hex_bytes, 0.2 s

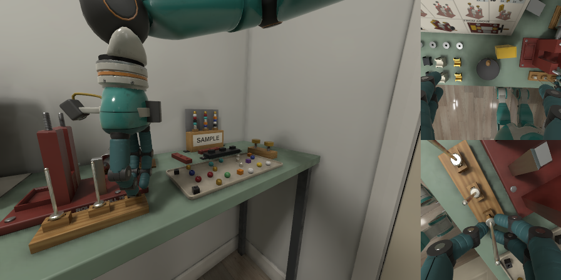R -124 112 215, -4 100 5, -15 -6 99, 4, tips 0 -12 145, 12 12 148, -12 6 145. L -421 -137 124, 0 100 0, 83 0 56, 126, tips 0 75 145, 12 -74 147, -12 -74 147. Base. Head -34 10. Camera 943, 0 18 98, 100 0 0

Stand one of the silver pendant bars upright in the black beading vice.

80480A7C4800800800FFF800800800800800800800800800800800800800800800000800800800800800800800800800800800800800800
